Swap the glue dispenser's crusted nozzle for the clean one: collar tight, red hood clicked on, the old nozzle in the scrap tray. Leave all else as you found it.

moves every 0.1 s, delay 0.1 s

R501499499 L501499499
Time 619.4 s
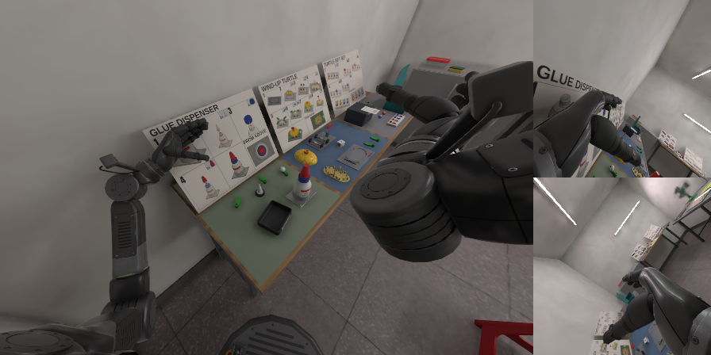C546 R556526322505487599600493494096t515488623i521606624m504606625r487607622l472604602e580487253 L451569355598499518517539409096t515512623i521394624m504394625r487393622l472396602e415628264

R501496498e506502503 L501495499e496496499
R500487497e516503507 L500486498501500500500e491486497
R501478497501500500500e519499508 L500477498e488476495
R501473498e514491504 L501473498e488470495
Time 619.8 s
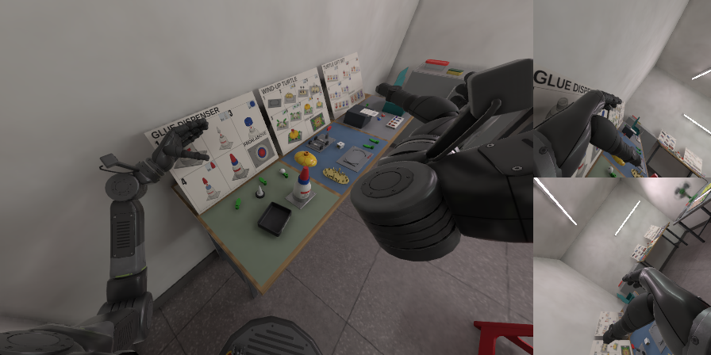C545 R556525323505488599600493494096t515488623i521606624m504606625r487607622l472604602e583490255 L452568356598499518517539410096t515512623i521394624m504394625r487393622l472396602e414629265

R501474499e508485500 L501473499e489470496
R501477500e505484500 L501477500e492472496
R501485501e502486503 L501485501499500500500e496477494
R501495502499500500500 L501495501e497487495
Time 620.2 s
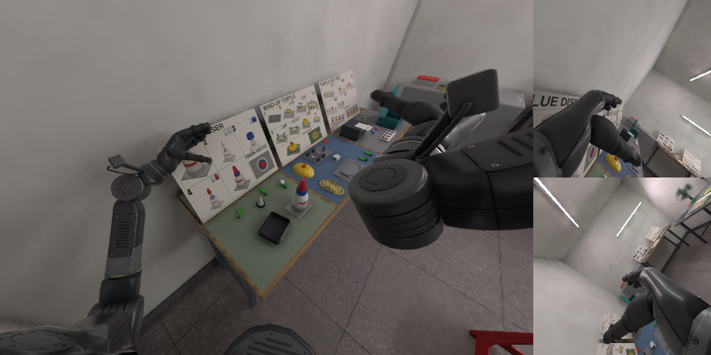C543 R557526328505487599600493494096t515488623i521606624m504606625r487607622l472604602e588496261 L453569362598499518517539410096t515512623i521394624m504394625r487393622l472396602e411628269

hold
hold
hold
hold
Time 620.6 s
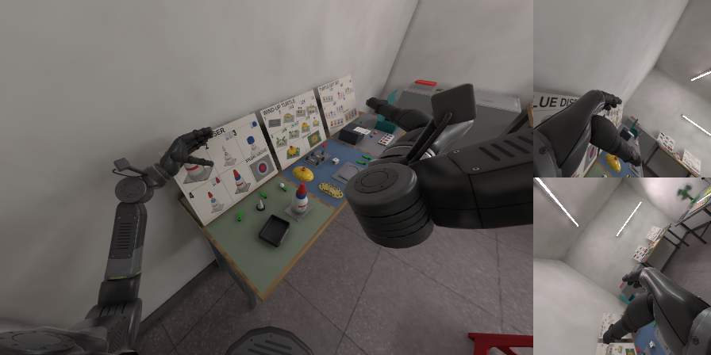C542 R557528329505488599600492494096t515488623i521606624m504606625r487607622l472604602e588496263 L453571363598499518517539409096t515512623i521394624m504394625r487393622l472396602e410627268

hold
B501498505
B503493516
B507488530
B510482544
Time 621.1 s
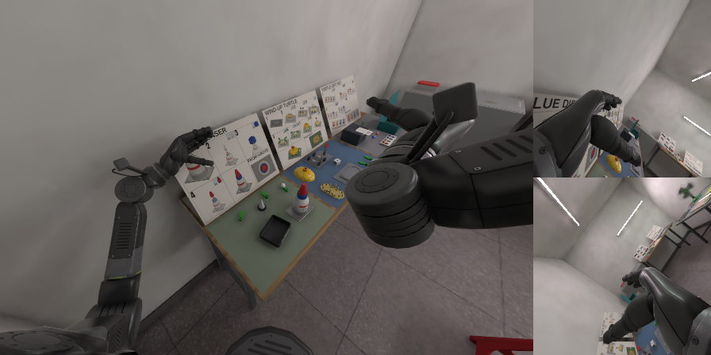C542 R557528329505488599600492494096t515488623i521606624m504606625r487607622l472604602e589496263 L453571363598499518517539409096t515512623i521394624m504394625r487393622l472396602e411627268

R504500501 B513477556
B515474564
B517472571
B518470574
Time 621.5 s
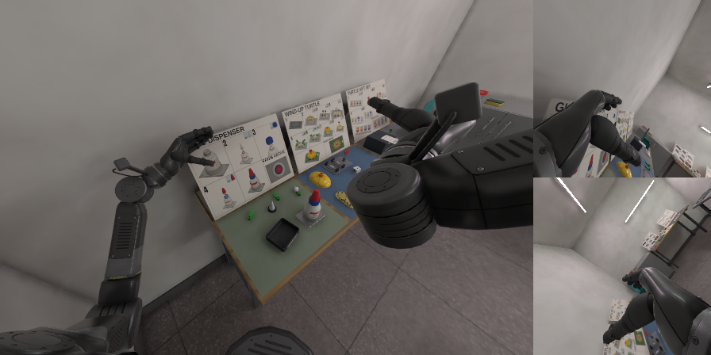C542 R558528329505488599600493494096t515488623i521606624m504606625r487607622l472604602e589496263 L454571363598499518517539409096t515512623i521394624m504394625r487393622l472396602e411627269

B518470574
B517472570
B516474564
B513478556
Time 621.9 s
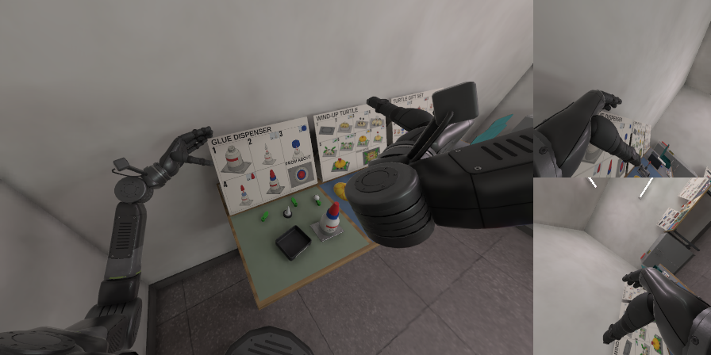C542 R557528329505488599600493494096t515488623i521606624m504606625r487607622l472604602e588496263 L453571363598499518517539409096t515512623i521394624m504394625r487393622l472396602e410627268

B510482545
B507487532
B504493517
hold
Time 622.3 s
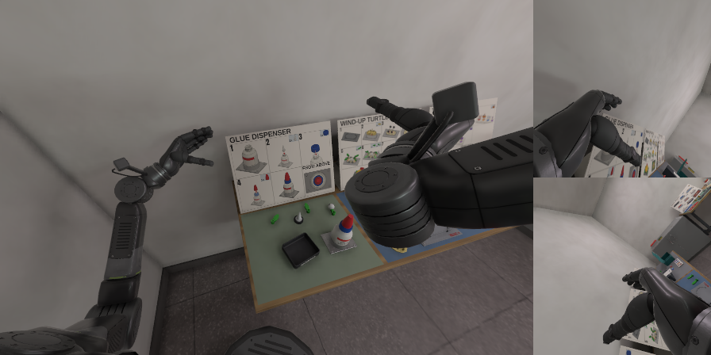C542 R557528329505488599600493494096t515488623i521606624m504606625r487607622l472604602e588496262 L453571363598499518517539409096t515512623i521394624m504394625r487393622l472396602e410627268

hold
hold
hold
hold
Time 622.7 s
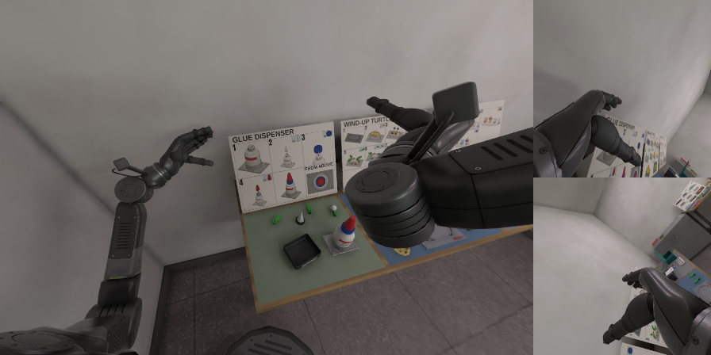C542 R557528329505488599600492494096t515488623i521606624m504606625r487607622l472604602e589496263 L453571363598499518517539409096t515512623i521394624m504394625r487393622l472396602e411627268

hold
Lr500502500
Li501500500m501500500r500520501l501508504
Li502500500r501551487l503537506
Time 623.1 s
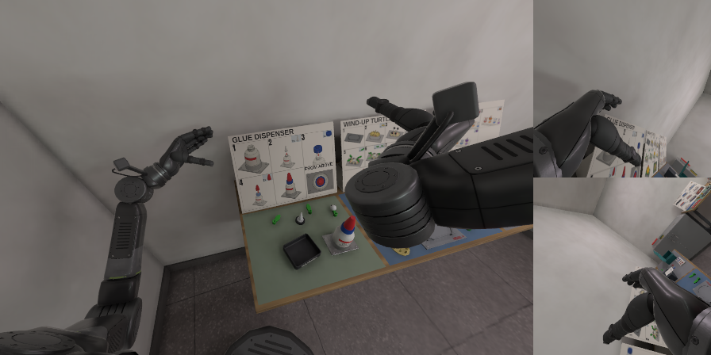C542 R557528329505488599600492494096t515488623i521606624m504606625r487607622l472604602e588496263 L453571363598499518517539409096t515512623i521394624m504394625r487394622l472396602e410627268

Li502500500m502500500r502562457l507561486
Lr502541448l506553460
Lr502515463l505526456
Lr501501487
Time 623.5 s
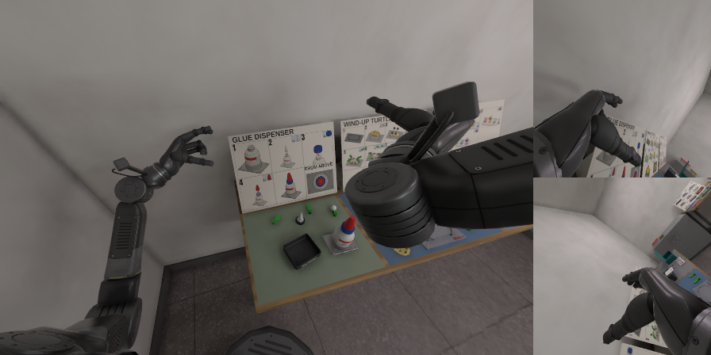C542 R557528329505488599600492494096t515488623i521606624m504606625r487607622l472604602e588496263 L453571363598499518517539409096t515512623i523395624m506394625r489459583l478457589e410627268

hold
Lr500500498
Rr500499500 Lr500500498l500500498
Ri501500500m501500500r500480501l501492504 Lr500500498
Ri502500500m502500500r501448487l503463506 Lr500500498l500500498
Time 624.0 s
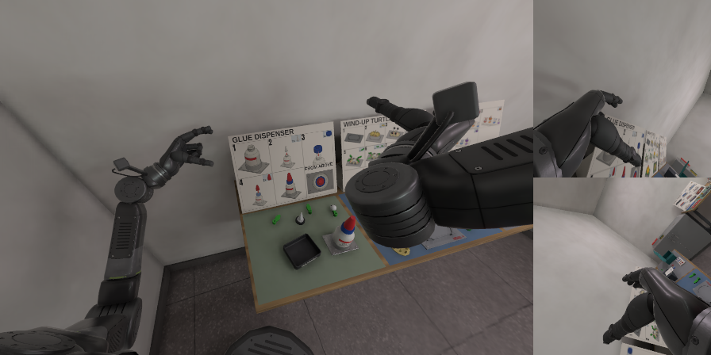C542 R557528329505488599600492494096t515488623i521606624m504606625r487606622l472604602e588496263 L453571363598499518517539409096t515512623i523394624m506394625r490460569l479462563e410627268

Ri502500500r502438457l507439486
Rr502459447l506447460 Ll500500499
Rr502487461l504474456 Lr500499499
Rr501499488l500497474 Ll500499499
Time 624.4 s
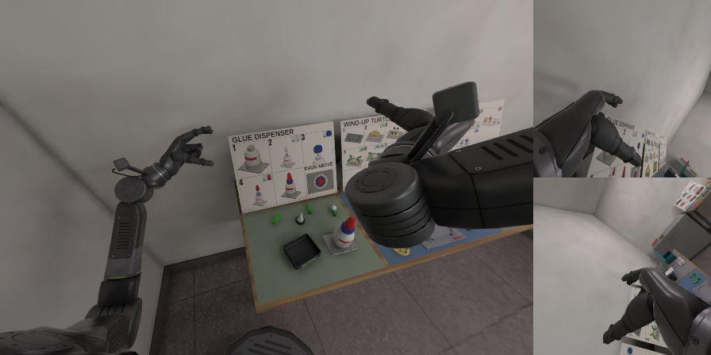C542 R557528329505488599600492494096t515488623i523606624m506606625r489541583l478543589e588496263 L453571363598499518517539409096t515512623i523394624m506394625r490460567l479462561e410627268

Rr500500498l500500492
R501500499t500502501i500494501m500497500r500500497l501500495 L502499499t500497501i500506501m500503500
R504504500497497498500t500508501i500489501m500492500e502496492 L507501497499500502500t500492501i500511501m500508500
R508509502494493497500t500511501i501486501m500488500e509496486 L514504494498500504500t500488501i501514501m500512500
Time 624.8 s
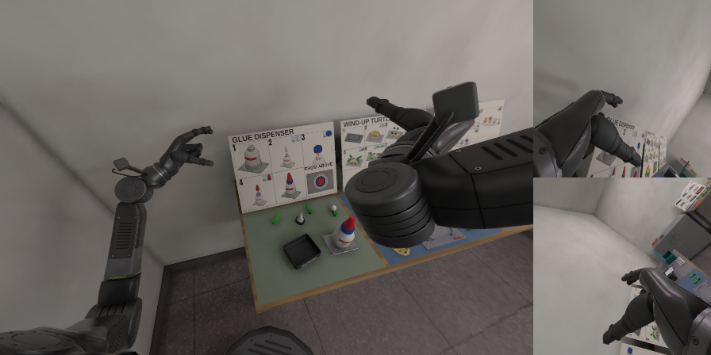C542 R557528329505488599600492494096t515488623i523604625m506606625r490540568l479538563e588496263 L453571363598499518517539409096t515512623i523396625m506394625r490460566l479461560e410627268

R513513504491489495500t500512501i501488500m500488500 L527508489497500507500t500488500i501512500m500512500
R515517504489488494500t500512500i500489500m500488500 L539512485496501510500t500489500i500511500m500512500
R516520505487487493500t500512500i500490500m500488500e537513475 L549515481494501513500t500488500i500511500m500512500
R516520505486486492500t500511500i500495500m501489500e543521473 L553517480494501514500t500486500i500512500m500512500e504503500
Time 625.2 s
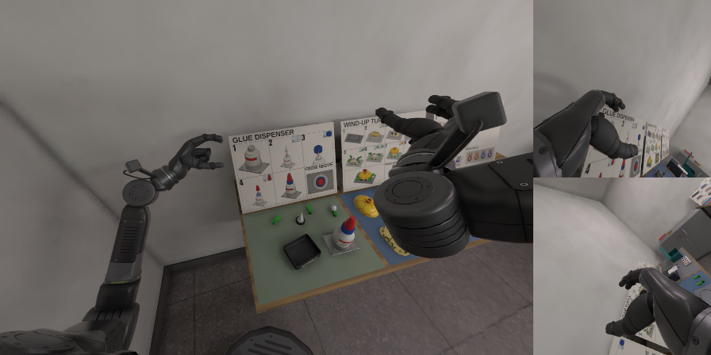C542 R561534331492498600599486508072t515502625i524587626m506591625r490540566l479539560e595496256 L463575359598508518514536408071t515497624i524413626m506409625r490460566l479461560e409627266

R515519505487486492500t500505500i500497500m501495500e546528470 L554518479493501515500t500488500i500505500m500511500e514506504
R515519505487486493500t500504500m500497500e544532468 L554517480493501515500t500496500i500504500m500505500e523507508
R515520505487486493500t500505500i500495500m500497500r500500499l500501499e541535467 L554517480494500515500t500498500m500504500
R514520504487485493500t500501500i500499500m500499500r499500500e537536465 L553518480494500515500t500499500i500503500
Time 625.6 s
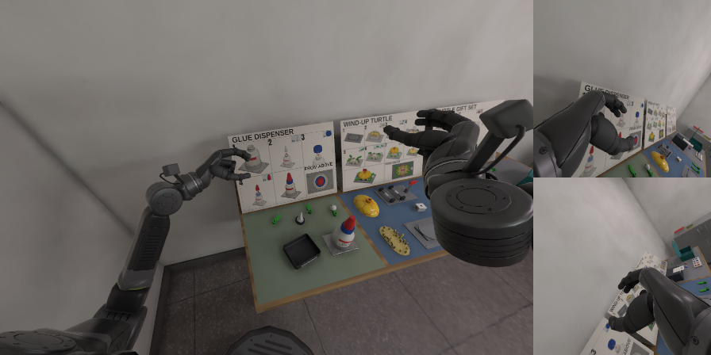C542 R565542333475518595594480529054t515512625i524581626m507581625r490540566l479539560e611506245 L483582351595529515506530405046t515484624i524423626m506423625r490460566l479461560e413628267

R514521504487486492500r500500501e533537467 L553518480494501514500t500489499i499507499m500506499r500500498l500500498
R515523503488486493500r500500501l500500501e527537469 L553518480493501514500t500499500i500501500m500501500r499500500l501500500
R515526502488486493500e523539471 L554518480493501515500t500501500i500498500r500500501l501500500
R516526502488486493500e519537473 L553517481494501515500l500500501e528495525
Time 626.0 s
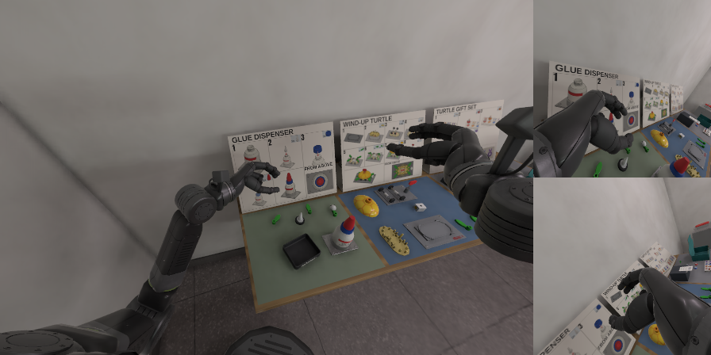C542 R570552334460537584584478550052t515513625i524580626m507580625r490540566l479539559e624520233 L504591343587547511500522402035t515478624i523428625m506427625r490460565l479461559e427631272

R515526501487486492500e514534477 L554518481494501515500e517486534
R514526500487486492500e510528481 L553519481493501515500e514480541
R513527498487486492500e508524484 L553519480493501515500e521476543
R514529497488487493500e506522487 L552519481493501514500e526472543
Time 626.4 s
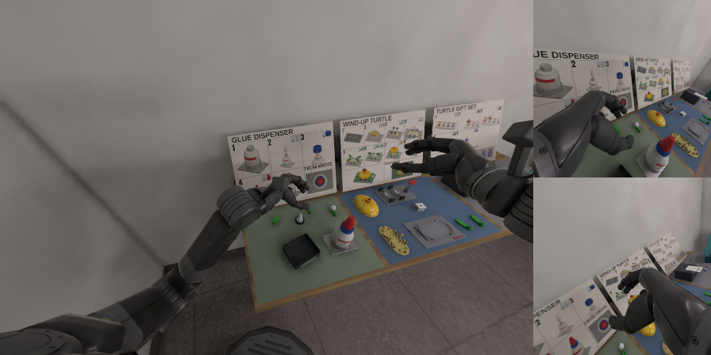C542 R576564334450555567570480568052t515513625i524580626m507580625r490540566l479539560e630533224 L525599335576565505496512401042t515482624i524425625m506425625r490460566l479461560e436627284

R516534494488487493500e505522488 L548521484494501514500e528471539
R518539491488486492500e504523488 L542523489495501513500e531478526
R517541487487486492500e504523489 L530520494496500510500e527488511
R516540484488487492500e503522489 L518514496497500506500e520495503
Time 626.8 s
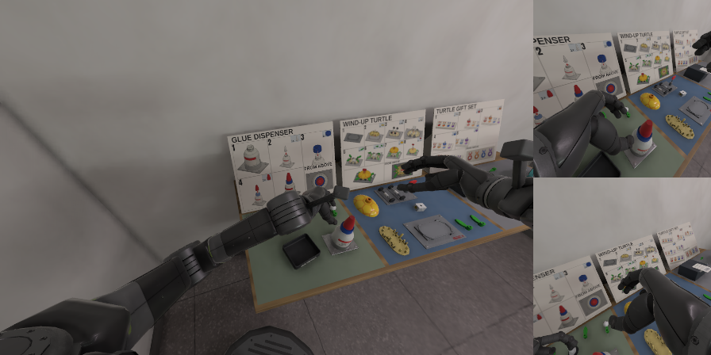C542 R582578331445569547555487583052t515513625i524580626m507580625r490540566l479539560e632542219 L544608329563578498493503400042t515482624i524425625m506425625r490460566l479461560e446617298

R515542480490489494500e503523486 L507507498
R515544476492491495500e502523482
R514543474493492495500e500521480
R513538476494493496500e499516482
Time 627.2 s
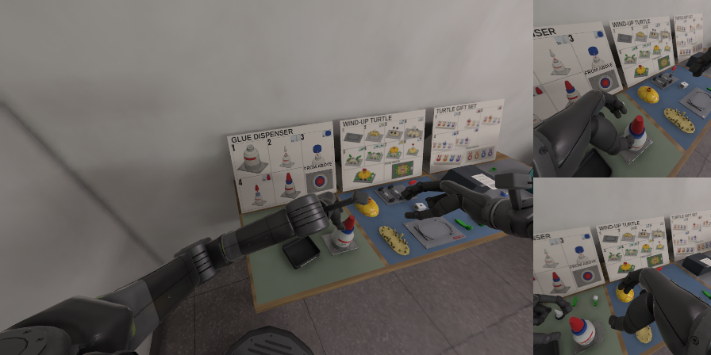C542 R589595323445579528541496591052t515513625i524580626m507580625r490540566l479539560e632551214 L548612328558581496493500400042t515482624i524425625m506425625r490460566l479461560e451615298

R509528482496495497500
R506518488497497498500
R502508494 L499499500
R500502498
